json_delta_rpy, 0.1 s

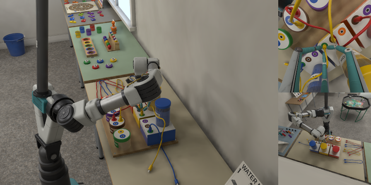R 549 -141 147, 0 0 -100, 100 -8 0, 19, tips 0 -17 199, 14 8 199, -13 7 199. Base. Camera -390 -1326 1224, 52 66 -54, 78 -63 -3

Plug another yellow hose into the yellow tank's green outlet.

{"arm": {"position": {"x": -0.2, "y": 0.3, "z": 13.1}, "grip": 0.20, "thumb": {"thumb_x": 0.0, "thumb_y": -6.2, "thumb_z": 0.3}, "index": {"index_x": 4.9, "index_y": 2.5, "index_z": 0.4}, "middle": {"middle_x": -6.7, "middle_y": 3.2, "middle_z": 0.3}}}
